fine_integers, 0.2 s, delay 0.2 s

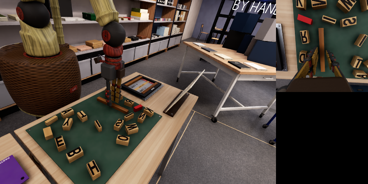R 515 -109 38, 0 0 -100, -17 -98 0, 29. Base. Camera 745 -567 411, -21 82 -53, 94 32 12
51500,-10922,3779,-31293,2756,-4,2861,0,0,0

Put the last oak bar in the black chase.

51427,-10891,2903,-31369,2762,6,2865,-4,0,1
